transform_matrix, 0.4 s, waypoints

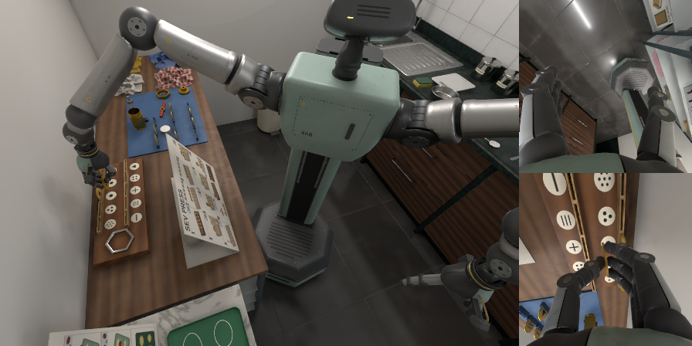R 385 -719 937, 7 -10 -99, 60 -79 12, 0, tips 0 -8 145, 23 7 147, 0 8 146, -23 8 147. L 435 372 1035, 0 0 -100, 0 -100 0, 126, tips 0 76 145, 23 -74 147, 0 -74 147, -23 -74 147. Base. Camera 730 -34 1706, -59 -16 -79, -32 95 4
right matrix: 0.798 0.598 0.068 0.385 0.602 -0.792 -0.101 -0.719 -0.006 0.121 -0.993 0.937; gripper: 0.000; thumb: 0.000 -0.008 0.145; index: 0.023 0.007 0.147; middle: 0.000 0.008 0.146; ring: -0.023 0.008 0.147
left matrix: 1.000 0.000 -0.001 0.435 0.000 -1.000 0.001 0.372 -0.001 -0.001 -1.000 1.035; gripper: 0.126; thumb: 0.000 0.076 0.145; index: 0.023 -0.074 0.147; middle: 0.000 -0.074 0.147; ring: -0.023 -0.074 0.147
base: 0.000 0.000 0.000

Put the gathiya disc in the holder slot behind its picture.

right matrix: 0.798 0.599 0.074 0.456 0.603 -0.791 -0.104 -0.727 -0.004 0.128 -0.992 0.912; thumb: 0.000 0.004 0.140; index: 0.023 -0.001 0.144; middle: 0.000 0.003 0.144; ring: -0.023 0.001 0.144
left matrix: 1.000 0.000 -0.002 0.435 0.000 -1.000 -0.001 0.372 -0.002 0.001 -1.000 1.035
